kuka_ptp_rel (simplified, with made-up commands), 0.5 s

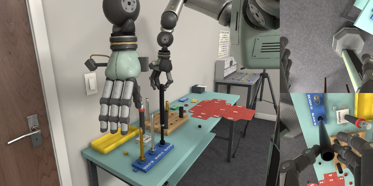R joints 121 17 -125 123 -57 8 -145, 436 -88 312, 9 -5 -99, 91 -41 11, 17, tips 0 -18 144, 23 27 147, 0 17 146, -23 27 147. L joints 146 73 -142 121 -84 12 -138, 407 420 367, 0 0 -100, 0 -100 0, 126, tips 0 76 145, 23 -74 147, 0 -74 147, -23 -74 147. Torso joints 935. Base. Camera 241 795 524, 32 -91 -26, -95 -32 -4

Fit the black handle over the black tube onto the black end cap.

R: PTP_REL {A1 -9.53, A2 -2.78, A3 -4.60, A4 -4.19, A5 3.11, A6 -9.05, A7 -1.78}
R: GRIP(2.6)
L: PTP_REL {A1 0.08, A2 0.08, A3 0.01, A4 0.10, A5 -0.07, A6 -0.02, A7 0.04}
